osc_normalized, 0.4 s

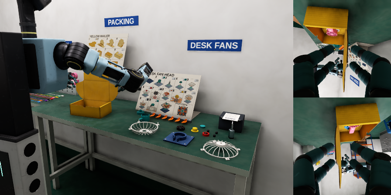R 541 -190 181, -5 81 -58, -100 0 8, 30, tips 19 -23 131, 19 23 131, -19 23 131, -19 -23 131. L 539 184 179, -3 -81 -58, 100 1 -8, 30, tips 19 23 131, 19 -23 131, -19 -23 131, -19 23 131. Base. Camera -690 -818 455, 91 33 -24, 34 -94 0

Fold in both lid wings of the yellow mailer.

[0.013, 0.186, -0.106, 0.066, -0.047, 0.007, 0.66, 0.000, 0.037, 0.000, 0.000, -0.033, 0.000, 0.000, -0.027, 0.006, 0.000, 0.030, 0.003, 0.018, -0.183, -0.108, -0.062, -0.045, 0.001, 0.62, 0.000, -0.025, 0.000, 0.000, 0.033, -0.001, 0.000, 0.033, 0.000, 0.000, -0.029, -0.001, 0.000, 0.000, 0.000]
